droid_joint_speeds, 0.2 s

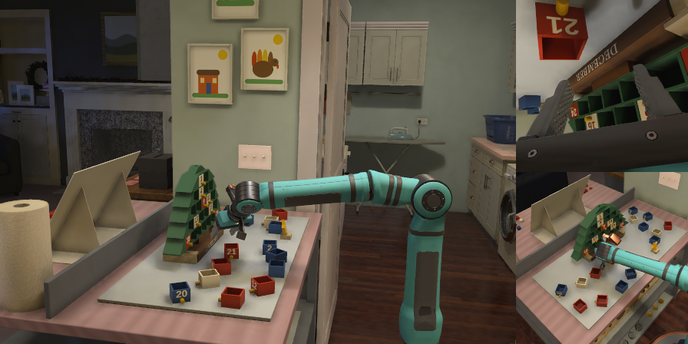R joints -17 -5 102 -41 61 69, 705 64 106, 56 -43 -71, 61 79 1, 65. Base. Camera 71 1576 638, 31 -93 -19, -95 -32 2

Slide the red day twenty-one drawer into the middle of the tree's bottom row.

[-0.17, 0.17, -0.04, -0.14, 0.81, 1.06, 0.41, 0.000, 0.000, 0.00]
